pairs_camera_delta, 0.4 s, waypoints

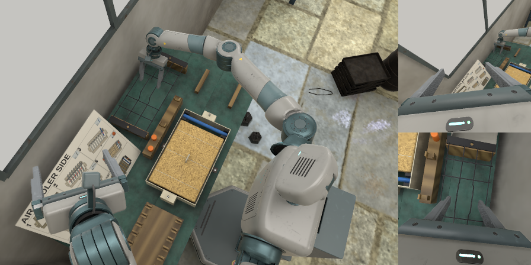R -245 -254 1516, -22 63 75, -91 -42 9, 84. L -267 69 643, -48 -41 78, 88 -23 42, 128. Base. Camera 1460, 7 -36 -93

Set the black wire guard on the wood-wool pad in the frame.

R: position x=-9 y=+27 z=+33 rotation rx=-0.1 ry=+0.2 rz=+0.4 | L: position x=+0 y=+0 z=+0 rotation rx=+0.1 ry=+0.0 rz=+0.0 | base forward=+0 left=+0 turn_left=+0.0
